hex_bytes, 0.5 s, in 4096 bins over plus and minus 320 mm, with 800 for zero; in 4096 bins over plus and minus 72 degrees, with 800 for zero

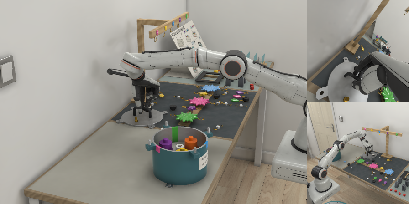R -71 739 1762, 0 100 0, 39 1 92, 15, tips 21 49 177, 34 86 178, 9 84 178, -14 57 94, -31 55 84. Base. Camera 790, -1 37 93, 100 3 0

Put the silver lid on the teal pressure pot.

800800800800800800FFF7FD8137FC8017EA8028017EC7FE800800800800800800800800800
